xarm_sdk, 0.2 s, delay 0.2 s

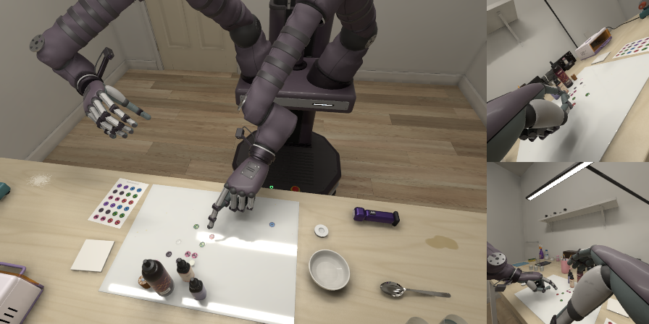R 582 -372 943, 11 80 -59, 84 24 49, 114, tips 15 -24 137, 21 109 141, 4 109 141, -13 110 136, -28 111 118. L 691 -124 760, 31 -15 -94, -85 40 -34, 0, tips 34 -89 106, 29 -118 140, 5 -32 67, -8 -29 61, -21 -30 56. Camera 1041 -12 1338, -66 -15 -73, -18 98 -4
right.set_servo_cartesian([581.6, -371.6, 943.5, 140.6, -39.8, 133.9])
right.set_gripper_position(850)
right.move_thumb(15.1, -24.4, 137.4)
right.move_index(21.0, 109.2, 140.6)
right.move_middle(4.0, 109.5, 140.5)
right.move_ring(-12.5, 110.0, 135.9)
right.move_little(-28.1, 111.1, 118.1)
left.set_servo_cartesian([691.0, -124.0, 760.2, -160.0, -0.1, -114.9])
left.set_gripper_position(0)
left.move_thumb(34.2, -88.8, 105.5)
left.move_index(29.2, -117.8, 140.1)
left.move_middle(5.2, -31.9, 66.9)
left.move_ring(-8.4, -29.4, 61.3)
left.move_little(-21.2, -30.2, 56.1)

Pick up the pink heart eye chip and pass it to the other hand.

right.set_servo_cartesian([581.6, -371.5, 943.5, 140.6, -39.8, 133.9])
left.set_servo_cartesian([690.4, -112.7, 747.5, -160.1, -0.2, -114.9])
left.move_thumb(35.0, -88.3, 105.6)
left.move_index(29.1, -117.6, 140.2)
left.move_middle(5.2, -31.9, 66.7)
left.move_little(-21.5, -30.2, 56.6)
